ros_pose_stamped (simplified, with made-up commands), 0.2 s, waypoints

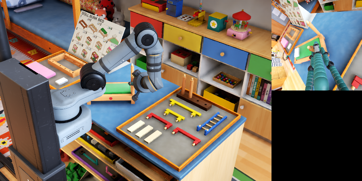R 543 52 131, 37 77 -51, 90 -43 1, 26. Base. Camera -578 -1011 1106, 61 57 -55, 69 -73 1
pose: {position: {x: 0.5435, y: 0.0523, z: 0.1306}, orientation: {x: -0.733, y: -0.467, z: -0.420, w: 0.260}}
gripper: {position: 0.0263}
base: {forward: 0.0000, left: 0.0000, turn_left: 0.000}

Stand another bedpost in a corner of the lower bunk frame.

pose: {position: {x: 0.5435, y: 0.0523, z: 0.1296}, orientation: {x: -0.733, y: -0.467, z: -0.420, w: 0.260}}
gripper: {position: 0.0415}
base: {forward: 0.0000, left: 0.0001, turn_left: 0.000}
